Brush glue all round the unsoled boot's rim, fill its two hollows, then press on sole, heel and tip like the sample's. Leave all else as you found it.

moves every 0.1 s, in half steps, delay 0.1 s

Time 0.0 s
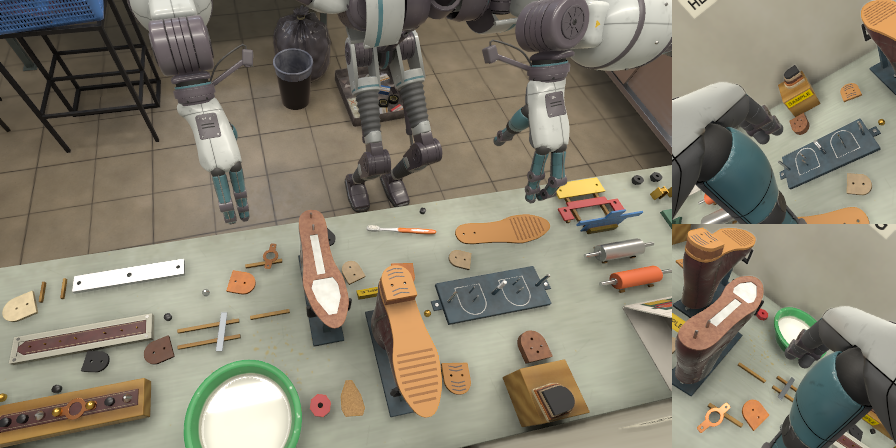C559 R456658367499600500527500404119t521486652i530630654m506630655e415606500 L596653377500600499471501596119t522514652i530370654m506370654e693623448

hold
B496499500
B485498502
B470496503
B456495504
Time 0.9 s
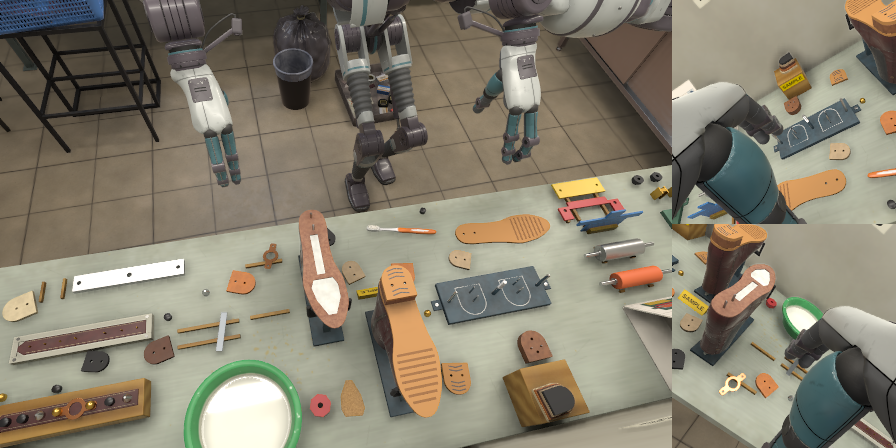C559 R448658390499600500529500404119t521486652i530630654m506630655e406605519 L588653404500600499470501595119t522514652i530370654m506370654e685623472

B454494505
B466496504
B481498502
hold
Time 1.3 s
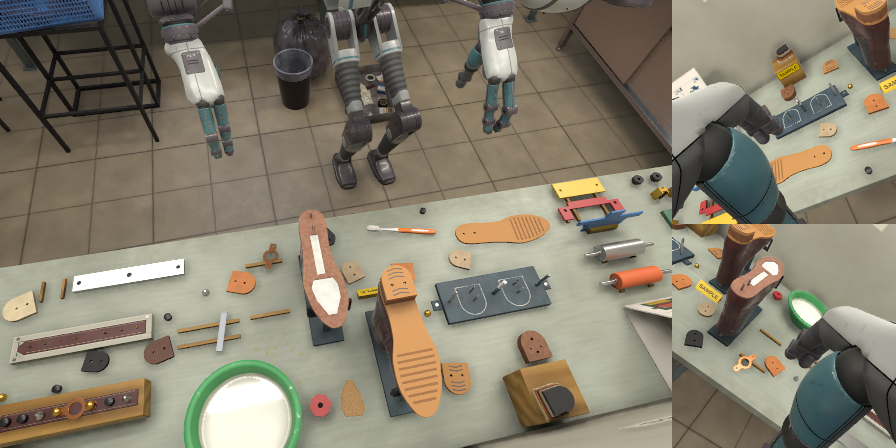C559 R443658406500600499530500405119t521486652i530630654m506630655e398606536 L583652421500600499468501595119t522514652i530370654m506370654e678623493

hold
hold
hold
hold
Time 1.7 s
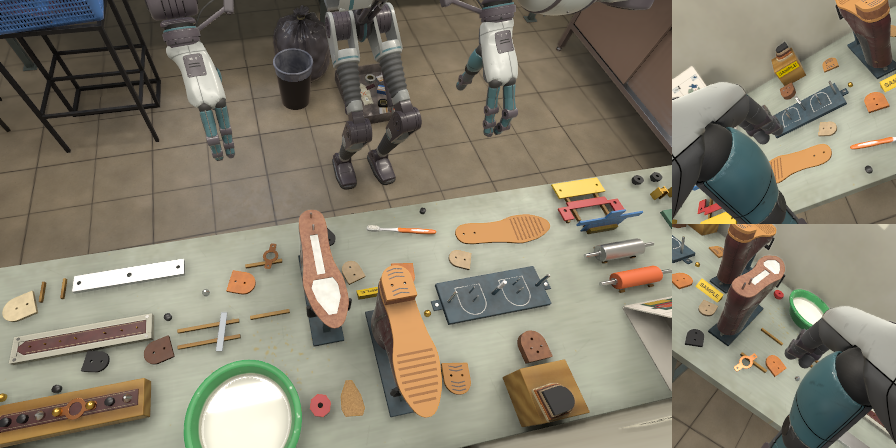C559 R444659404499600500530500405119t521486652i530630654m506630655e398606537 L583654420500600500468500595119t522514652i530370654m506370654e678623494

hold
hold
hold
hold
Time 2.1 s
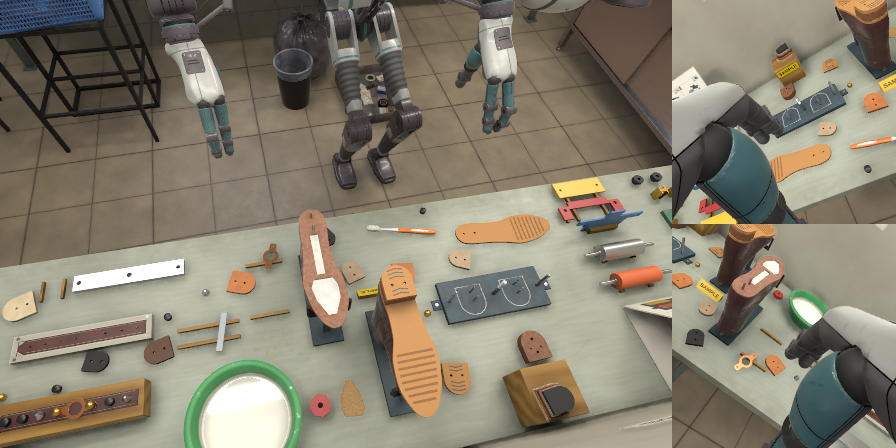C559 R443658405499600500530500405119t521486652i530630654m506630655e398605537 L583653421500600499468501595119t522514652i530370654m506370654e678623494

hold
hold
R501502502
R503508500500502497500
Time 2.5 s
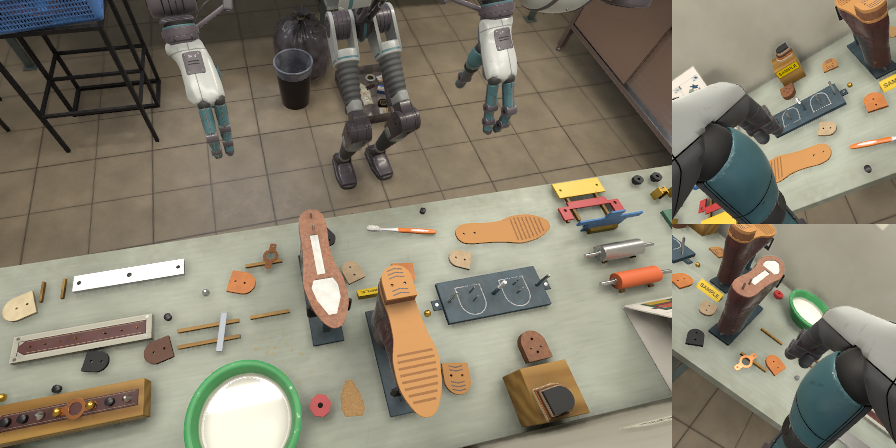C559 R443658405499600500530500405119t521486652i530630654m506630655e398606537 L583653421500600499468501595119t522514652i530370654m506370654e678623494

R506514500502502496500e492518497
R508520501503502495500e489528493
R510526499503504492500e489528493
R514532501504504489500e486536493
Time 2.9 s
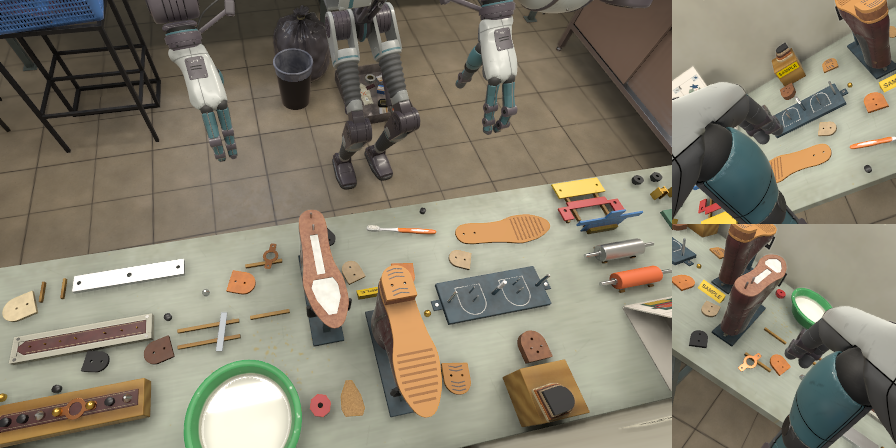C559 R445662406503600501529500404119t521486652i530630654m506630655e396609536 L583653421500600499468501595119t522514652i530370654m506370654e678623494

R520534502504504489500e485542492
R527540501505504488500e484548487
R534542500505504488500e484552482
R543544498507504486500e486556478
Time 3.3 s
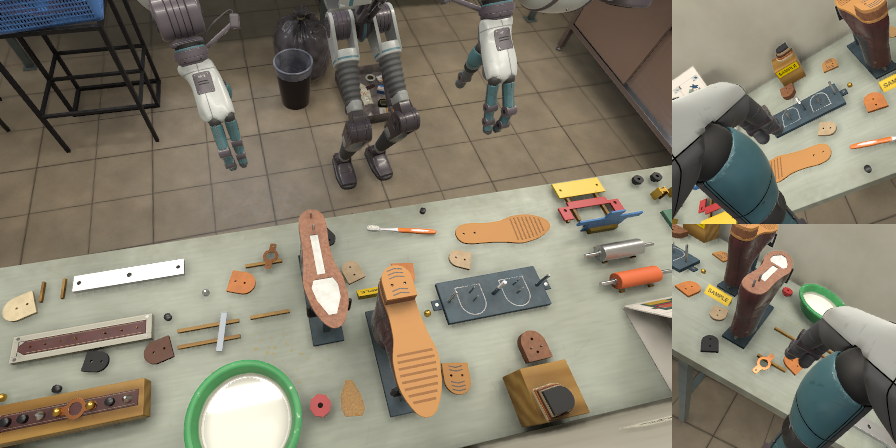C559 R449668406510599504526501403119t521486652i530630654m506630655e393617534 L583653421500600499468501595119t522514652i530370654m506370654e678623494

R551546498505504485500e488562474
R560548499507504484500e490566469
R568544497507504484500e493566464
R578544496508502485500e498564454
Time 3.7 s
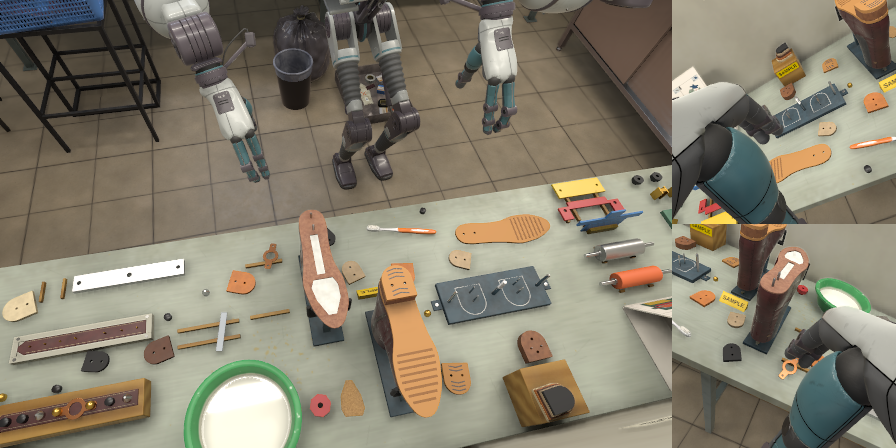C559 R462679406523597508523503403119t521486652i530630654m506630655e391630529 L583653421500600499468501595119t522514652i530370654m506370654e678623494

R590540497508500485500e501568449
R597536496508500485500e506566445
R605530500508498485500e510562441
R612526502508498485500e515556437
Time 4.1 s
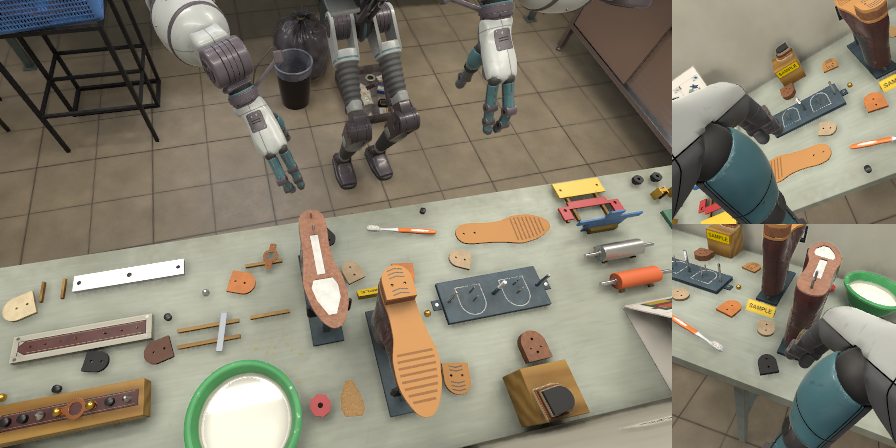C559 R482688405534593514523507403119t521486652i530630654m506630655e391645518 L583653421500600499468501595119t522514652i530370654m506370654e678623494

R619518504507496486500
R626512509507496489500
R624506513505496490500e530540427
R607502514502496496500e534520432
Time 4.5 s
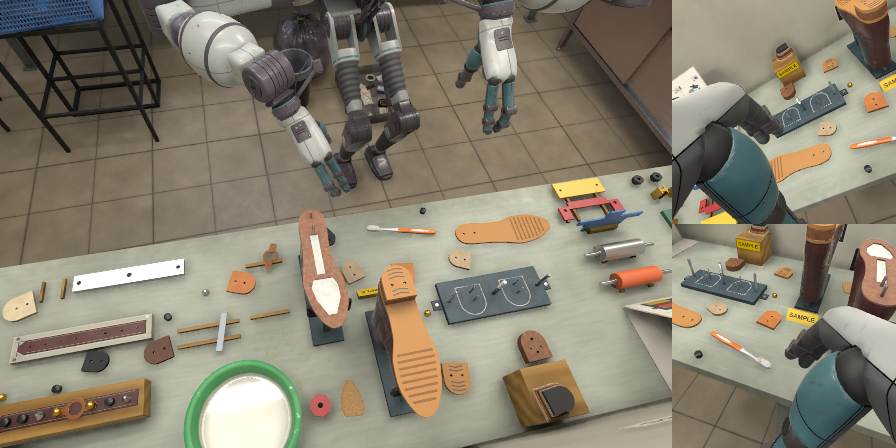C559 R505691407541589519526509404119t521486652i530630654m506630655e396657503 L583653421500600499468501595119t522514652i530370654m506370654e678623494

R579496509500496503500e530508443
R553496507498496513500e527504451
R527494501496496517500e523496459
R514494498496498517500e520492468
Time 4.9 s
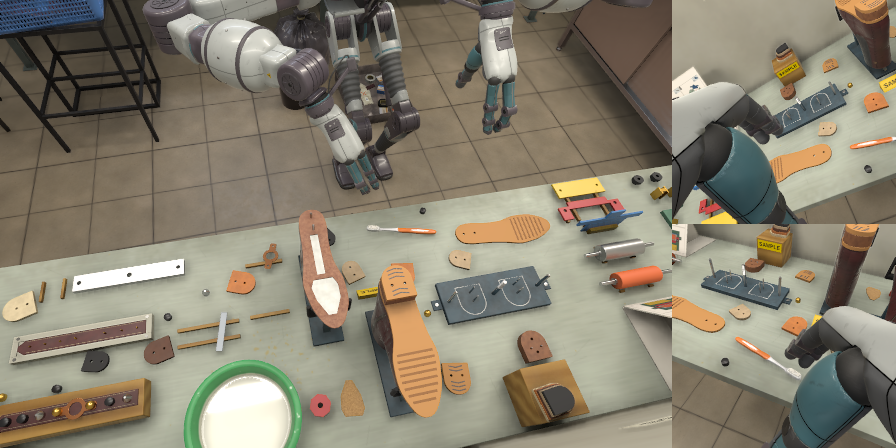C559 R522691409537591521528510405119t521486652i530630654m506630655e403660491 L583653420500600499468501595119t522514652i530370654m506370654e678623494

R515488495494500518500e520486468
R513482494491500518500e521482469
R513490497491500518500e518488472
R512486495491502518500e518484472
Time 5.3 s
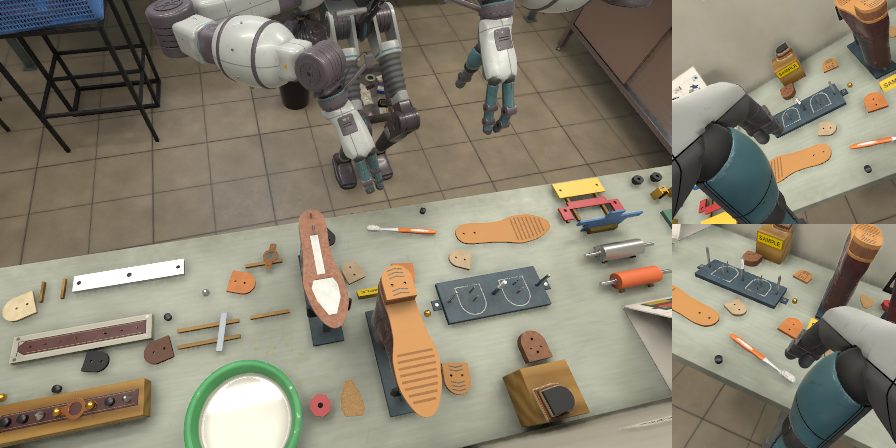C559 R524689408527595517527510404119t521486652i530630654m506630655e407657484 L583653421500600499468501595119t522514652i530370654m506370654e678623494

R510484494493502516500e521478472
R506480492492502515500e519482476
R505480493492502515500e514482480
R505484496493504514500e513480481
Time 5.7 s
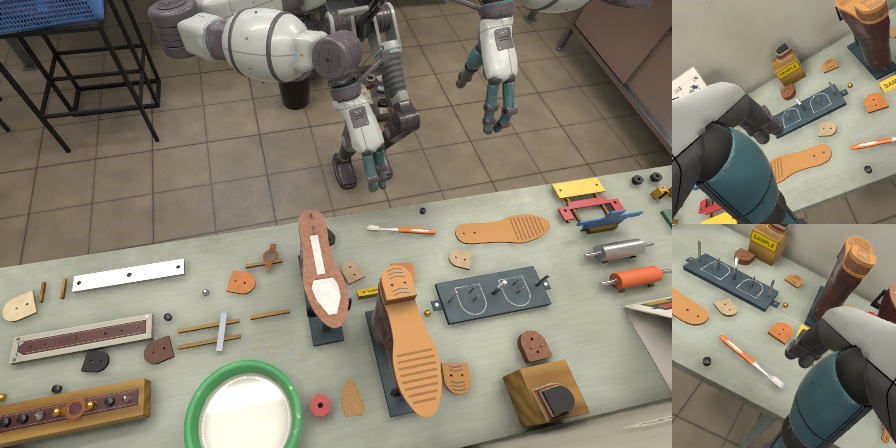C559 R526685406514598510524507403119t521486652i530630654m506630655e411654478 L583653420500600499468501595119t522514652i530370654m506370654e678623494

R503482495492504512500e517478483
R503482495492502512500e514482486 Le503494503
R502484496493502511500e514480486
R500488497495502510500e512486487
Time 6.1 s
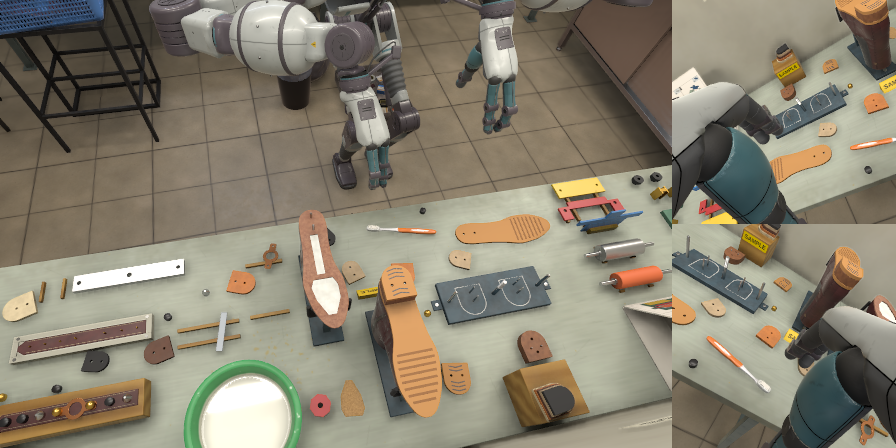C559 R526682404506600505522503402119t521486652i530630654m506630655e414649475 L583653420500600499468501595119t522514652i530370654m506370654e678622494

R502486496495502507500e506486492
R502490496494502505500
R500492497495502504500
R499494498
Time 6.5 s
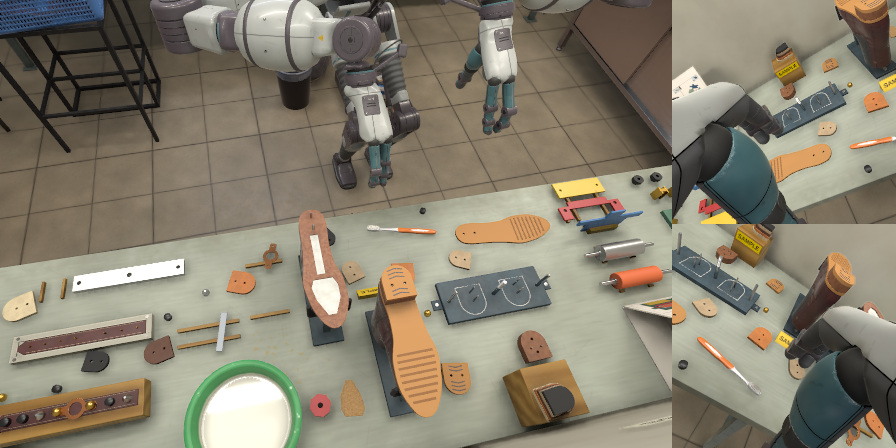C559 R526679403501600500520500402119t521486652i530630654m506630655e416647473 L583653420500600499468501595119t522514652i530370654m506370654e678623494

hold
hold
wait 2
Ri498500500m500484500
Ri495500500m500452488
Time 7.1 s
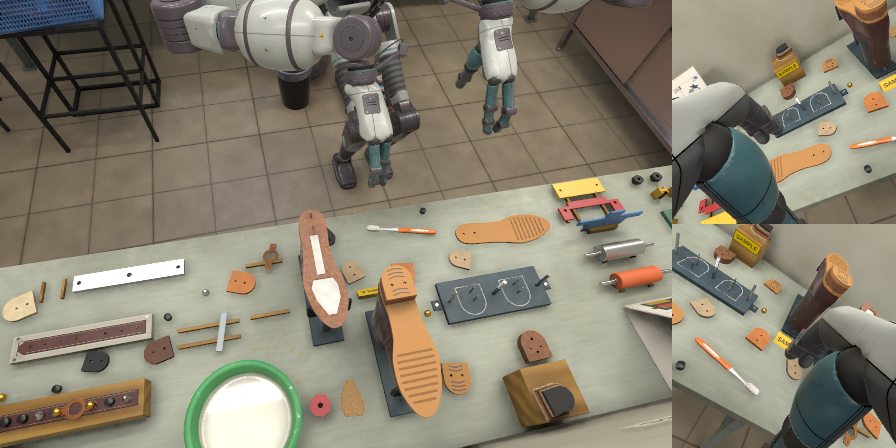C559 R526678403500600500519500402119t521486652i530630654m506630655e416646473 L583653421500600499468501595119t522514652i530370654m506370654e678623494

Ri493500499m502432459
Ri494500499m503446442
Rm503475455
hold
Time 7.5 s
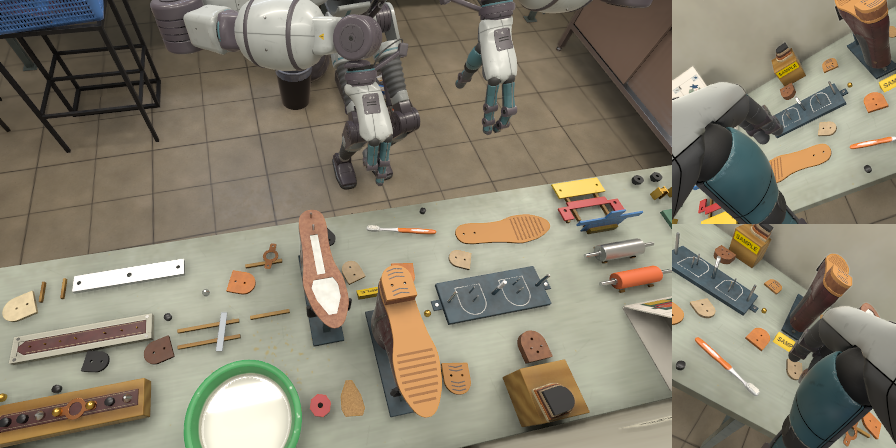C559 R526678403500600500519500402088t521486652i523629653m508560615e416646473 L583653421500600499468501595119t522514652i530370654m506370654e678623494

Rm500499494
Rm500500498
hold
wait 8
R503506497498502501500t500502501i500491502
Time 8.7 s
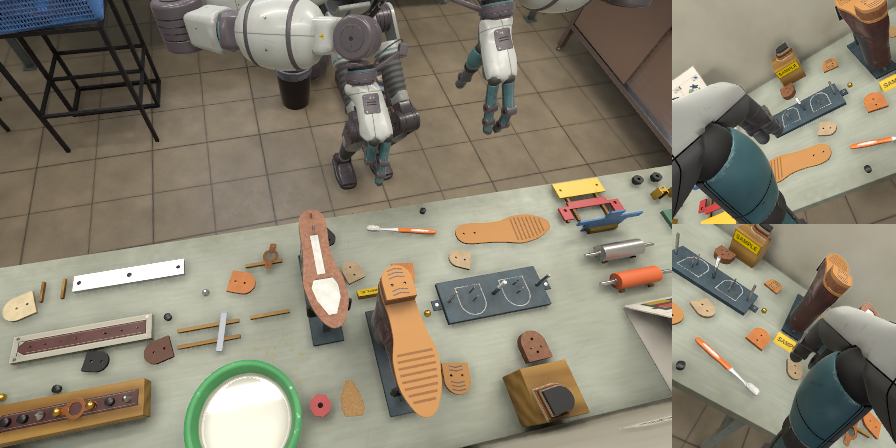C559 R526678403500600500519500402085t521486652i522629653m509554593e416646473 L583653421500600499468501595119t522514652i530370654m506370654e678623494

R508512494498504501500t500505501i500487502
R514522488498504501500t500508501i500486501
R518532484500506500500t500511501i500489500
R523542481500510500500t500512501i500490500e522500476
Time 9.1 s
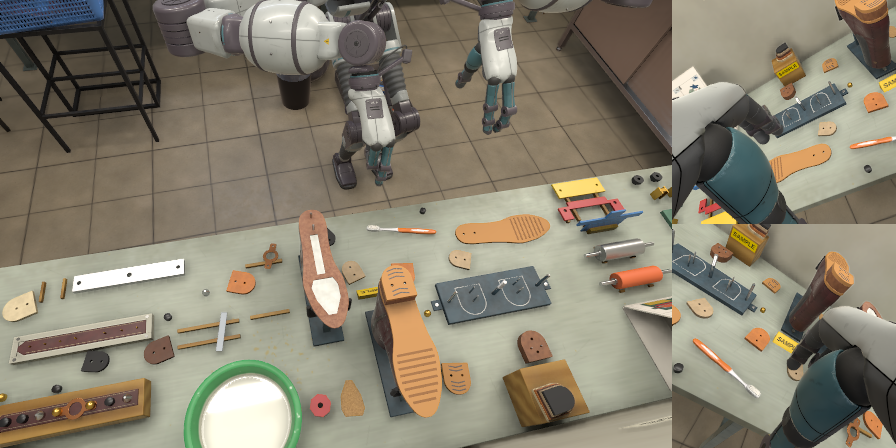C559 R528682402500600499517499401072t522492653i522614654m509554593e417647471 L583653421500600499468501595119t522514652i530370654m506370654e678623494

R527548477497512500500t500507499i500490498
R530548474496512501500t499505499i500489492
R528552474497512500500t500506500i502490487
R528552474497510500500t500509500i503491484
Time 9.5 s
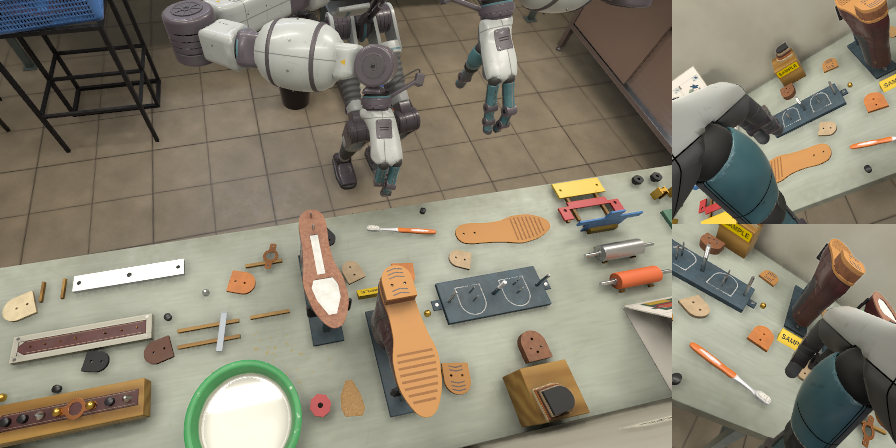C559 R533691397499600498509498400055t521502653i522601651m509554593e423648465 L583653421500600499468501595119t522514652i530370654m506370654e678623494

R529552475496510501500t500509498i502492489
R530548474496512501500t500509492i501491495
R532548473497512500500t502510486i501491499e537514469
R532550473497512500500t503510482i501494500e539512469
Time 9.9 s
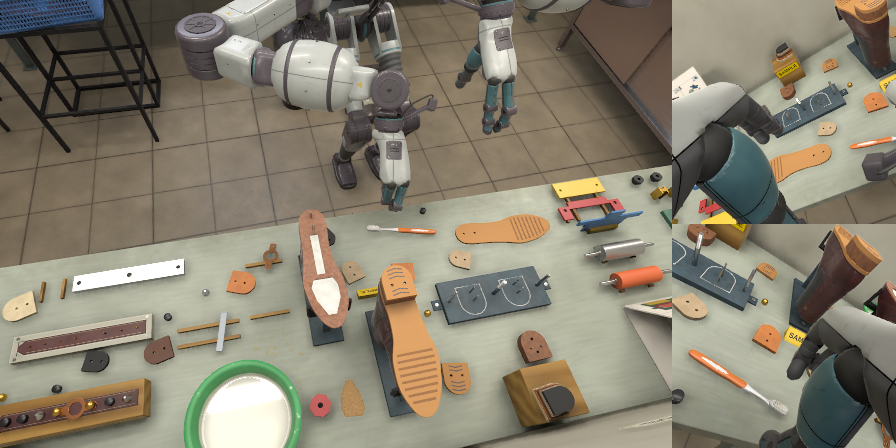C559 R540703391499600496500496400035t522516649i525587636m509554593e430652458 L583653421500600499468501595119t522514652i530370654m506370654e678623494

R530548474496512501500t502510487i501495500e542514469
R530548474496512501500t500509494e541518471
R529548475497510500500t500509499e540520473
R523544481497508500500t500507500e534518479
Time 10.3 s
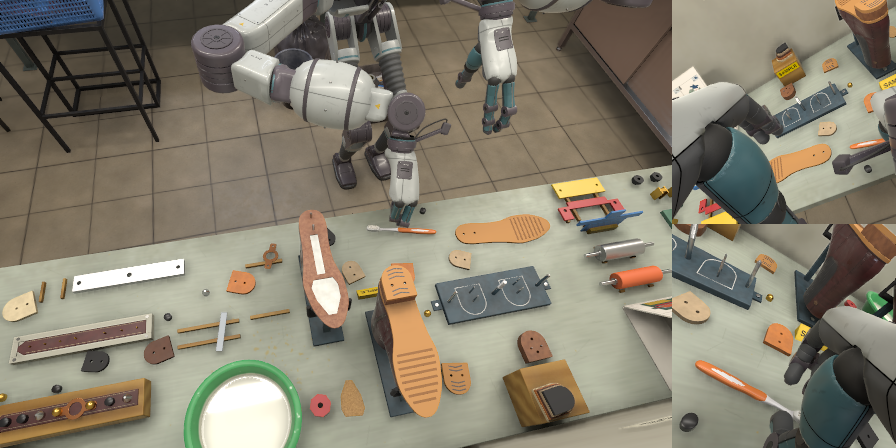C559 R547713385498600494491494401019t524529634i526581636m509554593e439655452 L583653421500600499468501595119t522514652i530370654m506370654e678623494

R518536484497508500500t501503500
R511528491497506500500t500502500
R506516495498504501500t500498499
R502510499t500501499i500497499m500500498
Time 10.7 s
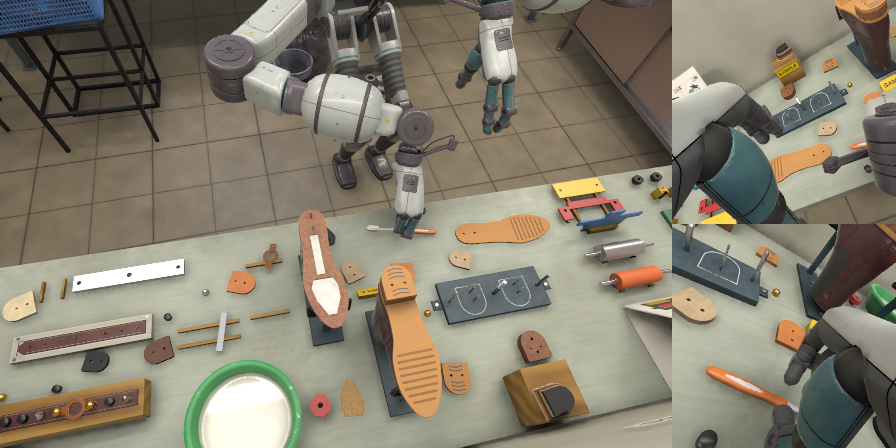C559 R550720382498600493486493401013t524534634i526581635m509554593e445659448 L583653420500600499468501595119t522514652i530370654m506370654e678623494

Ri499500500m499500500
Rt500501500i500499500m500500501
Rt500501500i500501500m500500501
Rt500501500
R500502497
R499506493
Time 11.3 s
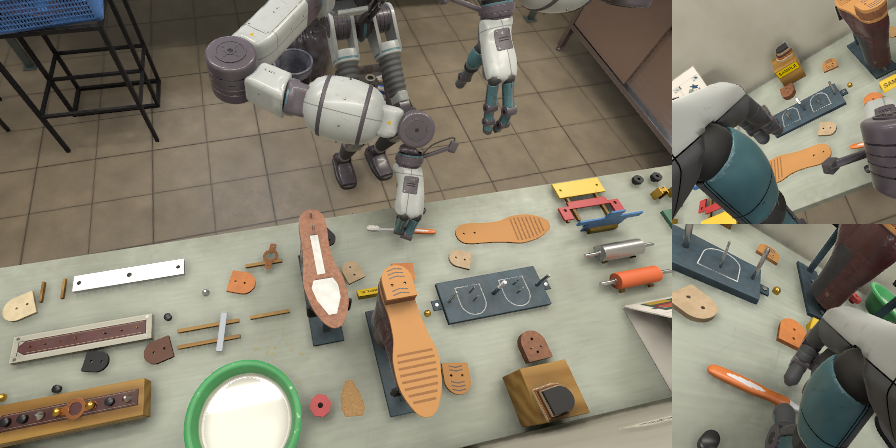C559 R551721382497600493485493401012t524535633i526580635m508554593e446659448 L583653421500600499468501595119t522514652i530370654m506370654e678623494

R499508493499500498500
R499508496
R499510498
R499510498
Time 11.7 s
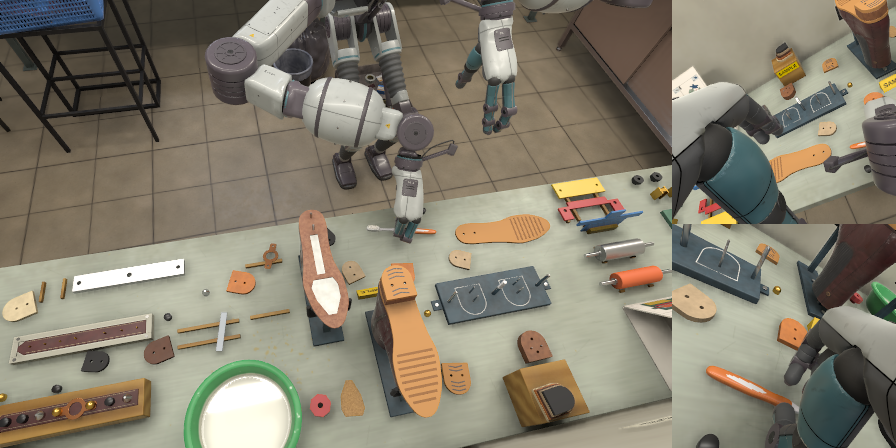C559 R551722380498600493485492401011t524535633i526580635m508554593e446660448 L583653420500600499468501595119t522514652i530370654m506370654e678623494

R500510500
R500510500
R500512500
R500512500
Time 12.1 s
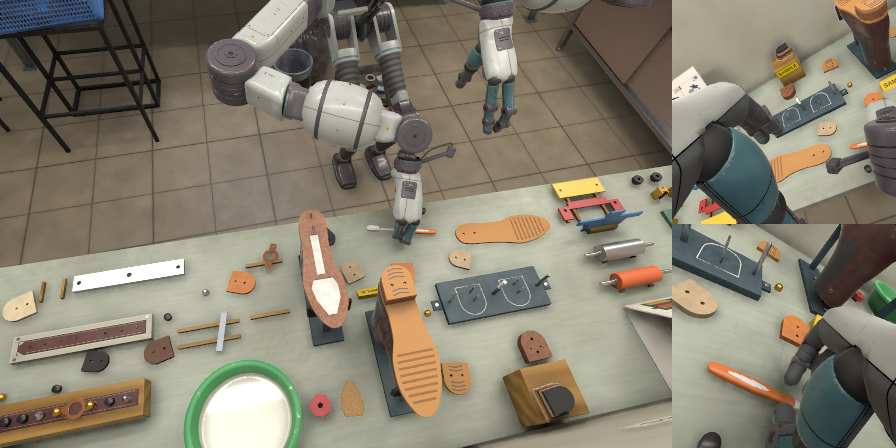C559 R550724380498600492485492401011t524535633i526580635m508554593e446661448 L583653421500600499468501595119t522514652i530370654m506370654e678623494

R500510500
R500510500
R500510500
R500500500
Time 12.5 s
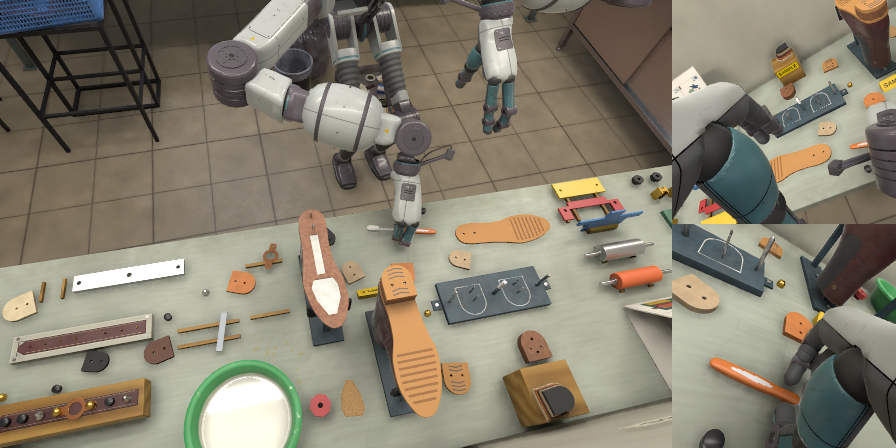C559 R550727380498600492485492401011t524535633i526580635m508554593e446662448 L583653421500600499468501595119t522514652i530370654m506370654e678623494

Rt500500501
Rt500500501
hold
hold
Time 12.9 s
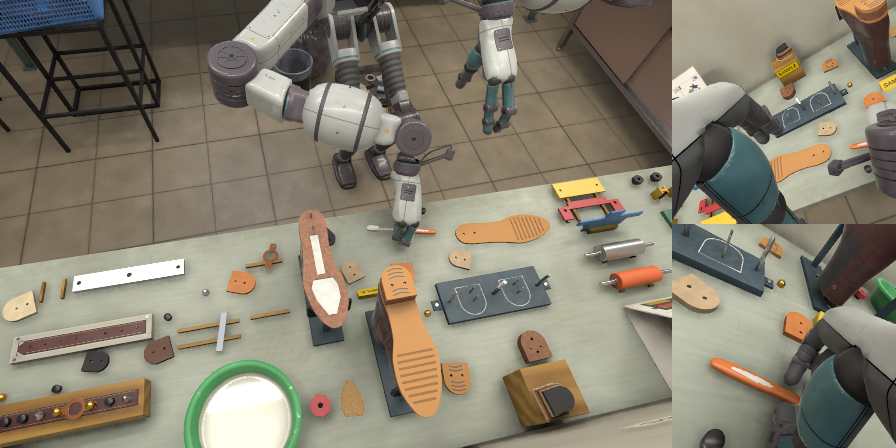C559 R550726380498600493485492401011t524536633i526580635m508554593e446662448 L583653421500600499468501595119t522514652i530370654m506370654e678623494

hold
Rt500503500i500497500
Rt500504500i501495500
Rt500504500
Ri501495500
Rt500502500i500495500
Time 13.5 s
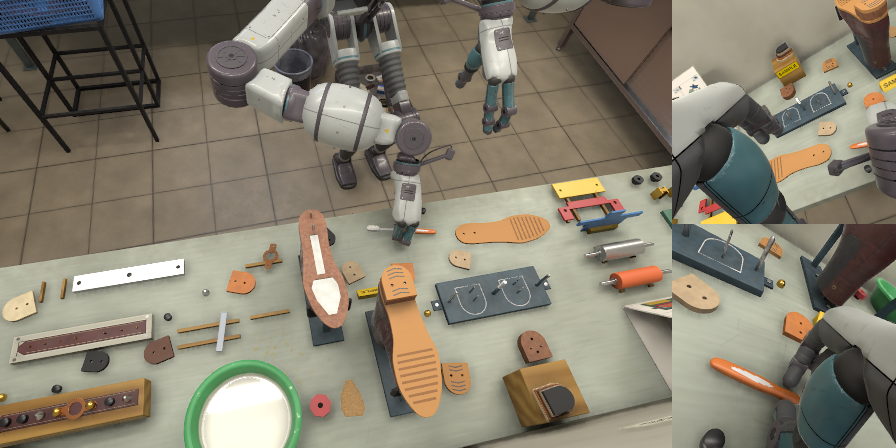C559 R550727380498600493485492401006t524539633i527577635m508554593e446662448 L583653421500600499468501595119t522514652i530370654m506370654e678623494

Rt500502500i500495500
Rt500503500i500495500
Rt500504500i500500501
Rt500501499i500499499m500500499
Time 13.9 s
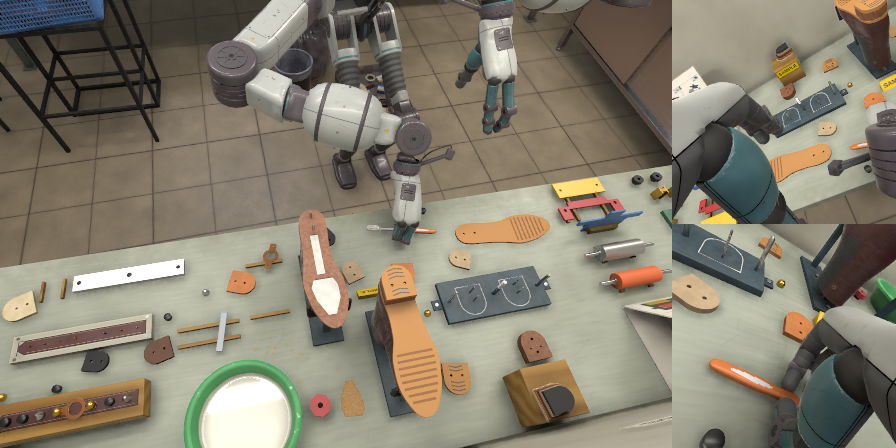C559 R550727380498600492485492401001t524541633i527571635m508554593e446662448 L583653421500600499468501595119t522514652i530370654m506370654e678623494

Rt500502498i500497498m500500496
hold
Rt501503499i501496498m500500496
Rm500500496
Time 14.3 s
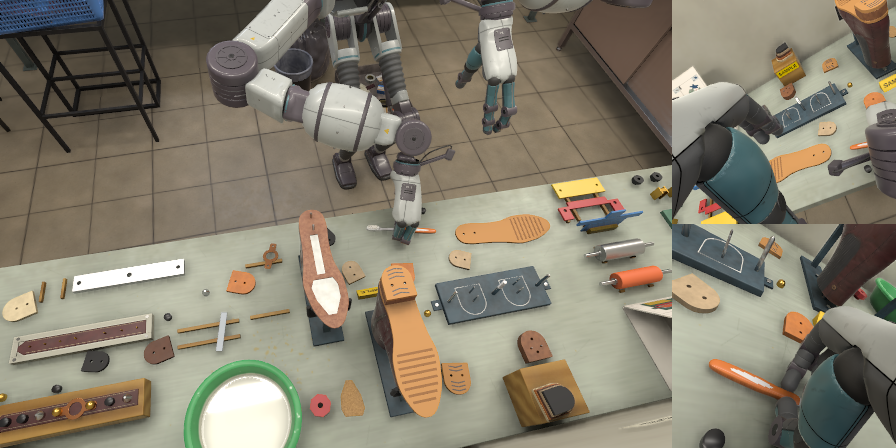C559 R550727380498600492485492401000t524542632i527571635m509554590e446662448 L583653421500600499468501595119t522514652i530370654m506370654e678623494

Rm500500496
Rt500504499i500496498m500500496
R500498500m500500496
R500496500
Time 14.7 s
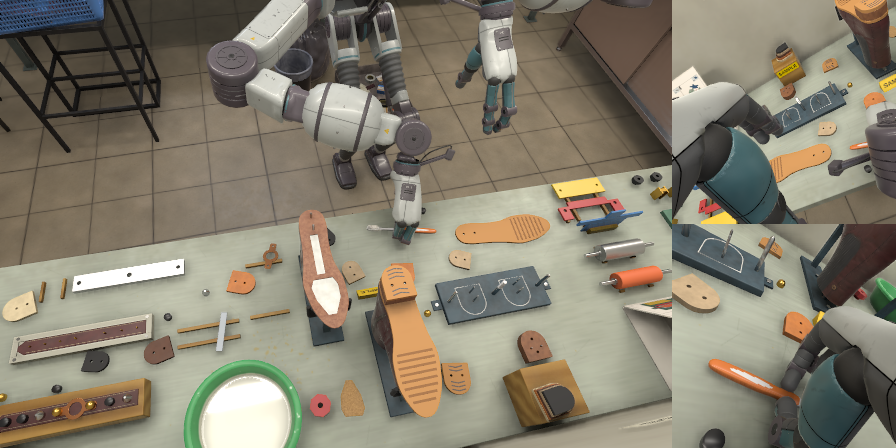C559 R550727380498600492485492401000t524542633i527570635m509554585e446662448 L583653421500600499468501595119t522514652i530370654m506370654e678623494

R500488500m500500496
R500478500
R500472500
R500474500m500501498
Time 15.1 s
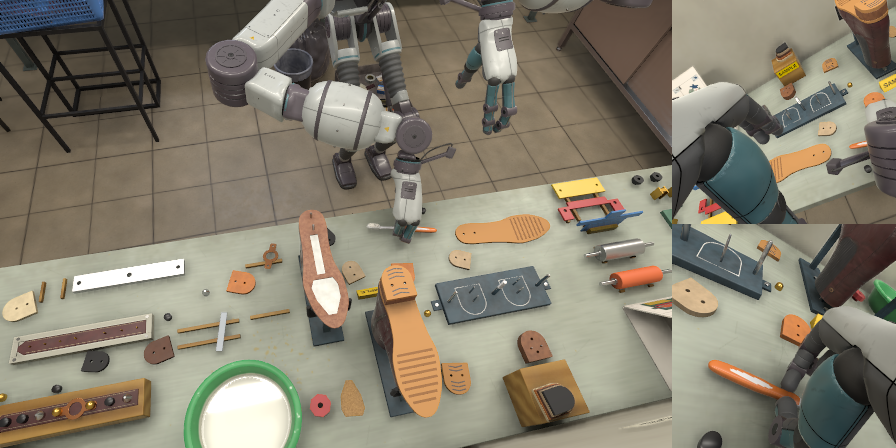C559 R550724380498600492485492401000t524542633i527571635m509554580e446661448 L583653420500600499468501595119t522514652i530370654m506370654e678623494

R500484500
R500494500
hold
hold
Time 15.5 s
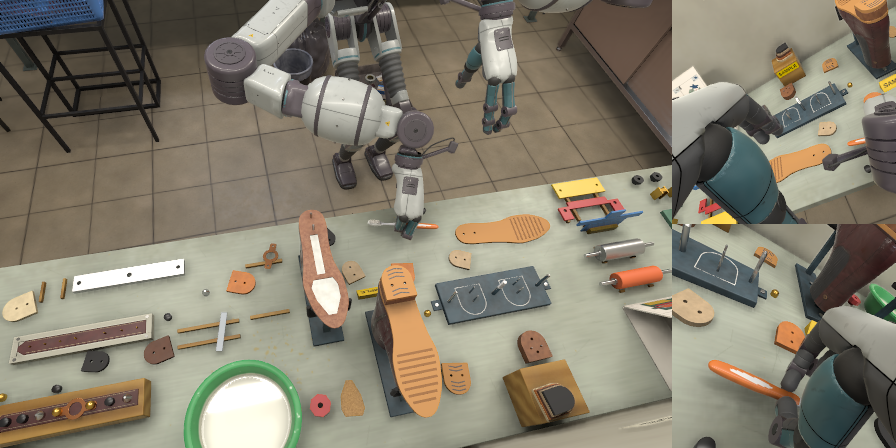C559 R550720380498600492485492401000t524542633i527571635m509555578e446660448 L583653421500600499468501595119t522514652i530370654m506370654e678623494

R497494508
R493488519
R487482537e479488513
R483480554e475488516
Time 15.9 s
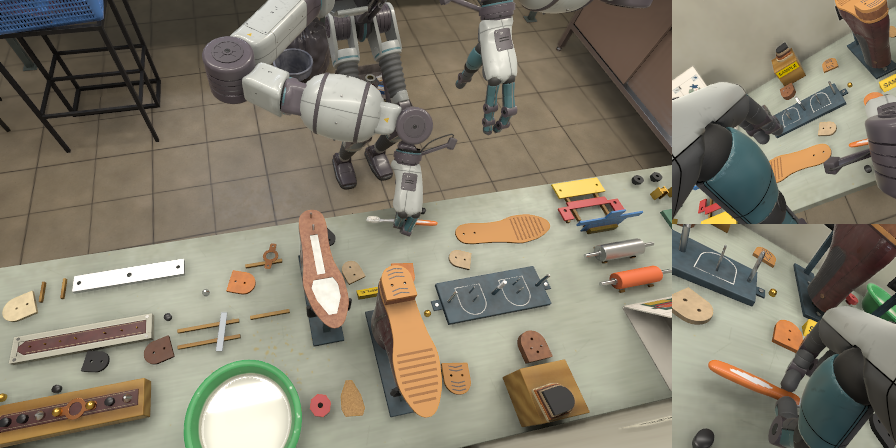C559 R549719383498600492485492401000t524542633i527571635m509555578e445660449 L583653420500600499468501595119t522514652i530370654m506370654e678623494

R476478570e468488522
R472480584e458490528
R470484591e459492529
R470488591503500500500e462496530
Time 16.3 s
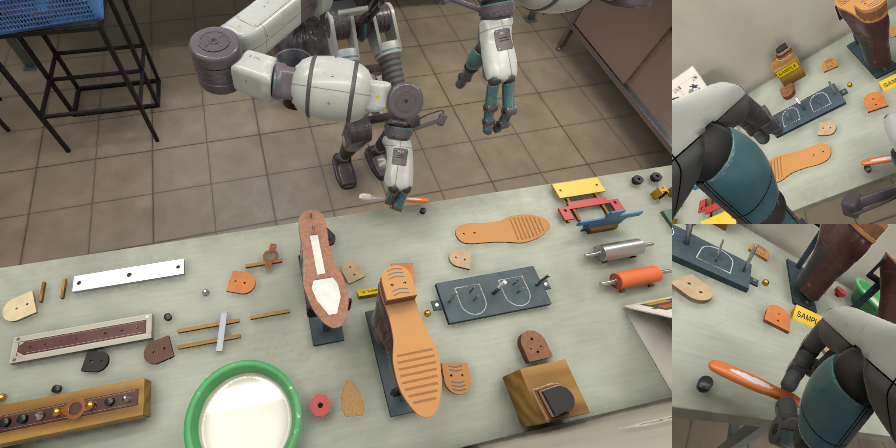C559 R544714399499600492485491401000t524542633i527571635m509555578e437657453 L583653420500600499468500595119t522514652i530370654m506370654e678623494

R475492582e467498526
R481496567e477498519
R486500549e485498513
R490500532
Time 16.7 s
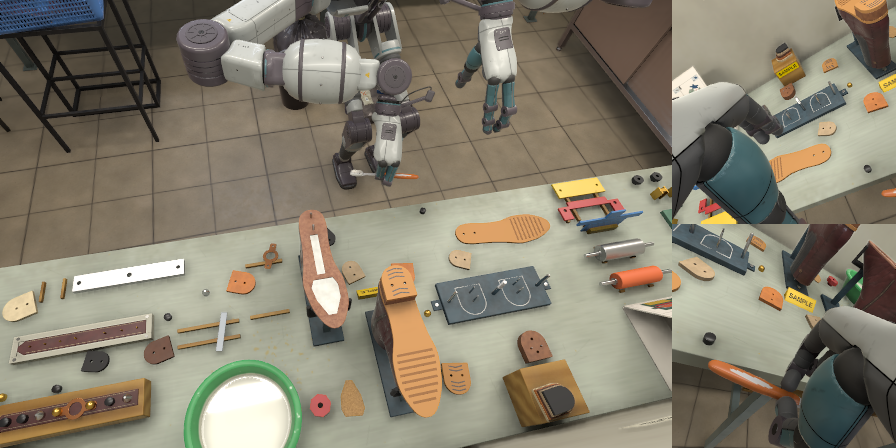C559 R539713415499600492485492401000t524542633i527571635m509555578e429657459 L583653421500600499468501595119t522514652i530370654m506370654e678623494

R496498517
hold
hold
hold
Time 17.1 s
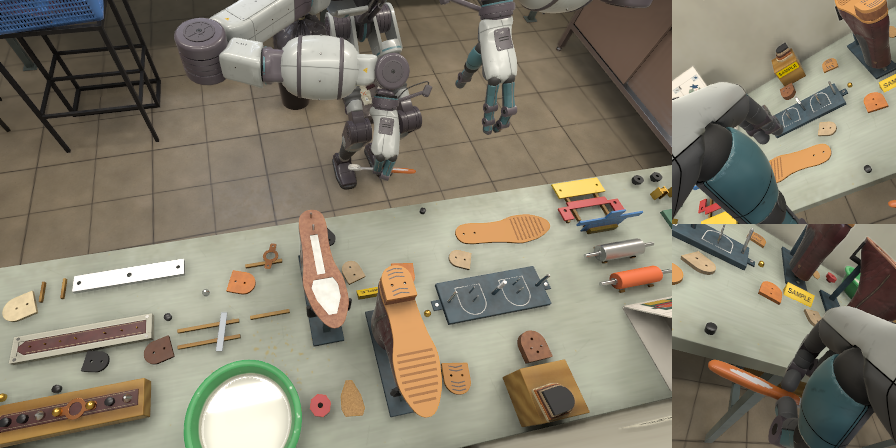C559 R538713418498600493485492401000t524542633i527571635m509555578e428657460 L583653421500600499468501595119t522514652i530370654m506370654e678623494

hold
B500498500
B500496500
B500495500
B500493500
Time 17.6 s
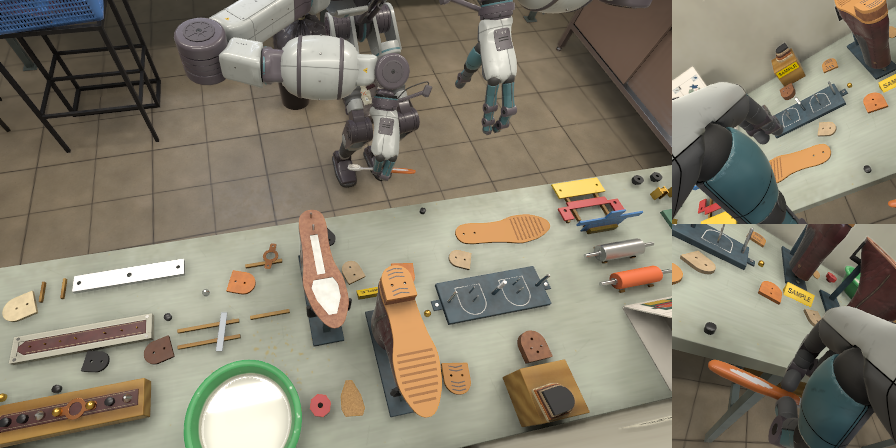C559 R538712418498600493485493401000t524542633i527571635m509555578e427657460 L583653420500600499468501595119t522514652i530370654m506370654e677623494

B500491500
B500490500
B500488499
B501486499
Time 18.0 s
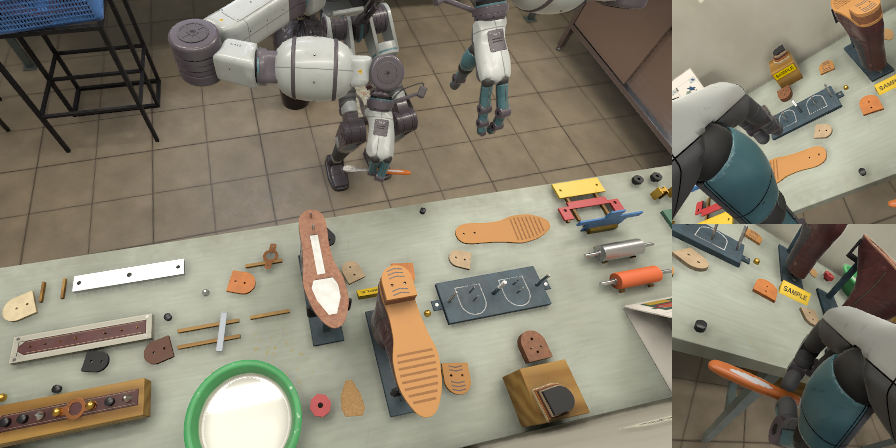C559 R535713417498600493485493401000t524542633i527571635m509555578e424657459 L580653419500600499468501595119t522514652i530370654m506370654e674623493

B501484499
B500483500
B500481500
B500480500
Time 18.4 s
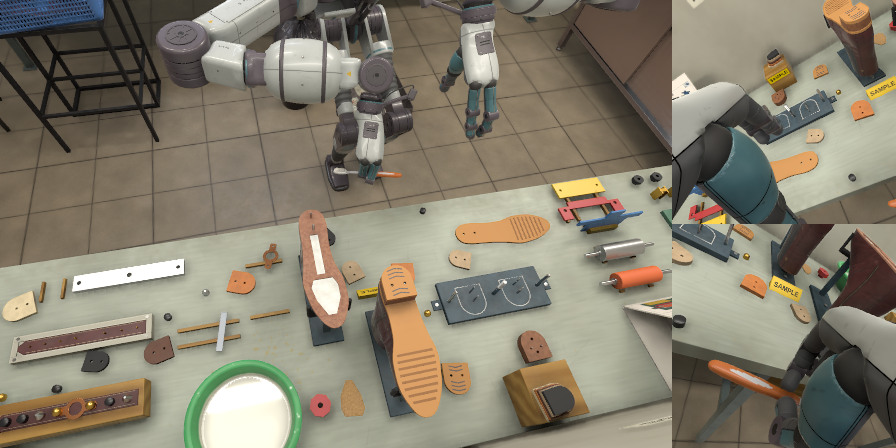C559 R528713415498600493485493401000t524542633i527571635m509555578e417657457 L573653417500600499469501595119t522514652i530370654m506370654e667623490

B500478499
B500476499
B501475499
B501474499
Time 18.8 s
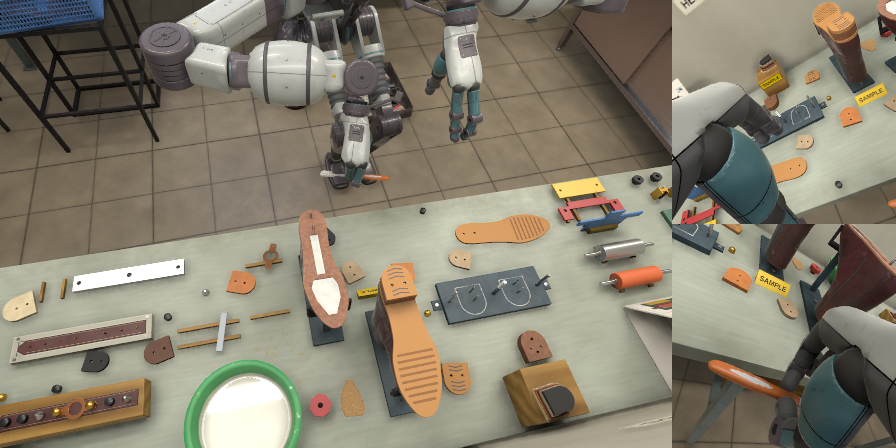C559 R518713412498600493485493401000t524542633i527571635m509555578e408657454 L563653414500600499469501595119t522514652i530370654m506370654e658623487

B501472499
B500471499
B500470499
B500469499
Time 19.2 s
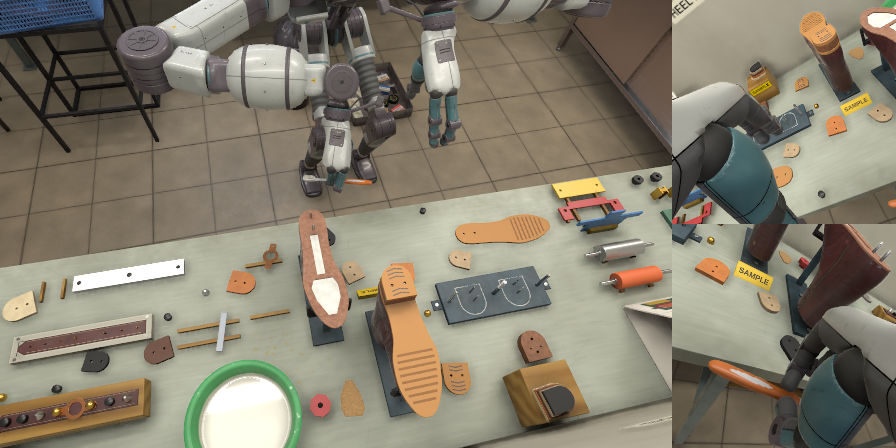C559 R508713408498600493485493401000t524542633i527571635m509555578e397657451 L553653410500600499469501595119t522514652i530370654m506370654e647623483

B501467499
B501466499
B501465499
B501464499
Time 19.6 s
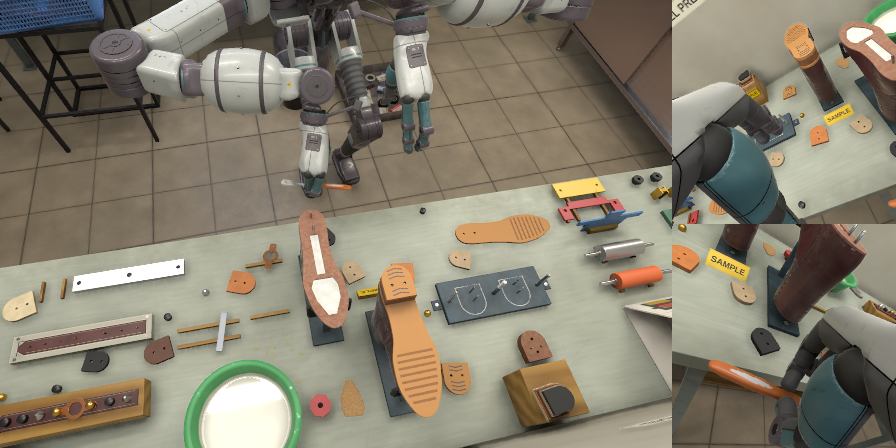C559 R493713403498600493484493402000t524542633i527571635m509555578e383657447 L538653405500600499469501595119t522514652i530370654m506370654e633623478

B500463499
B500463499
B501462499
B501461499
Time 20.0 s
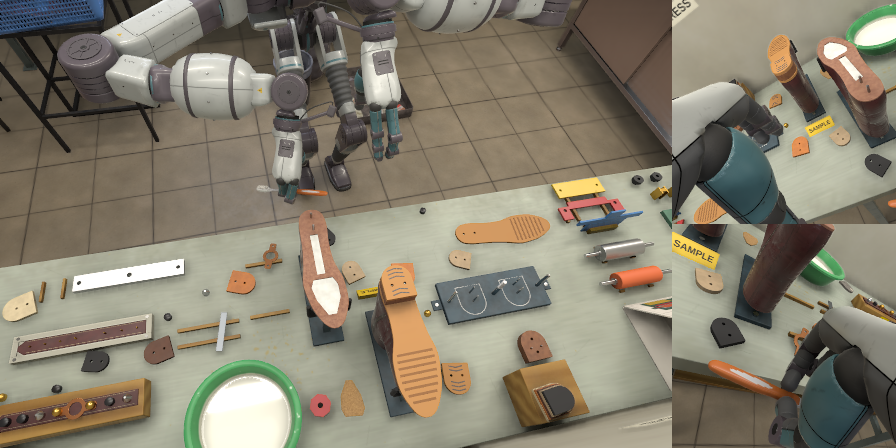C559 R477713398498600493484493402000t524542633i527571635m509555578e368657442 L522653400500600499470501595119t522514652i530370654m506370654e618623472

B501461499
B500460499
B500460499
B501459499
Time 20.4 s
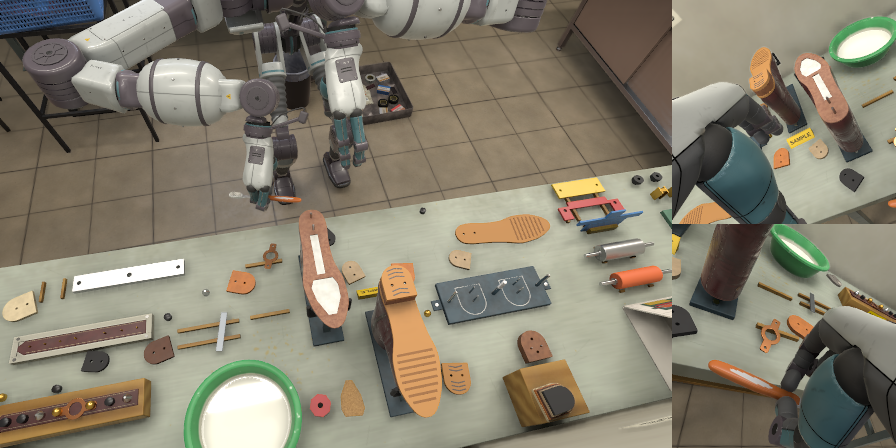C559 R461713393498600493484493402000t524542633i527571635m509555578e351657437 L506653395500600499470501595119t522514652i530370654m506370654e601623467

B501459499
B501459499
B501459499
B501458499
